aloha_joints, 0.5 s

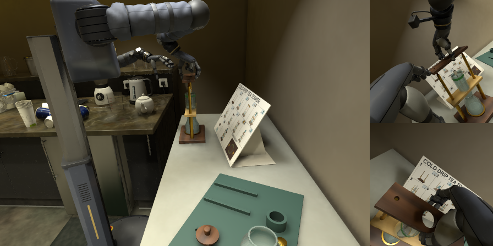R joints 94 4 -102 103 60 -99 126, 476 44 1183, 1 1 -100, 90 -44 1, 52, tips 15 12 124, 24 80 125, 6 80 125, -10 43 56, -22 42 51. L joints -17 48 20 120 108 -60 -47, 405 256 1191, 20 -52 -83, -53 65 -54, 96, tips 15 12 123, 21 -106 124, 4 -106 125, -13 -107 122, -28 -104 102. Torso joints 925. Camera 27 -992 1383, 34 86 -37, 92 -39 -7
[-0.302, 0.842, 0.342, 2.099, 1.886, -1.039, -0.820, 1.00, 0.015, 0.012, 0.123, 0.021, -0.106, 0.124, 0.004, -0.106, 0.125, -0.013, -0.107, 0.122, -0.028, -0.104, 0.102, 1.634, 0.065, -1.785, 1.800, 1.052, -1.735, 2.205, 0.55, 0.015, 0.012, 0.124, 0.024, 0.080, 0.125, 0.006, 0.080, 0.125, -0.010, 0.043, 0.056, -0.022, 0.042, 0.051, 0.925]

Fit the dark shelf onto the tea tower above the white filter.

[-0.302, 0.842, 0.342, 2.099, 1.886, -1.039, -0.819, 1.00, 0.015, 0.012, 0.123, 0.021, -0.106, 0.124, 0.004, -0.106, 0.125, -0.013, -0.107, 0.122, -0.028, -0.104, 0.102, 1.594, 0.057, -1.816, 1.783, 1.016, -1.717, 2.217, 0.39, 0.015, 0.035, 0.120, 0.023, 0.068, 0.123, 0.006, 0.069, 0.122, -0.011, 0.043, 0.056, -0.021, 0.042, 0.051, 0.925]
